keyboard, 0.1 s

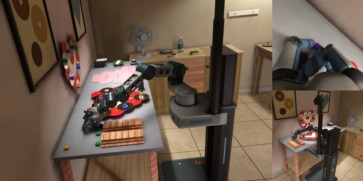R -396 780 1257, -74 67 12, 16 0 99, 24, tips 0 -23 158, -23 0 97, 0 20 161, 14 0 130. Base. Camera 793, -4 41 91, 100 9 0

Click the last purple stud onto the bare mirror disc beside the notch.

> r9 x15 thumb 0 2 0 middle 0 -2 0
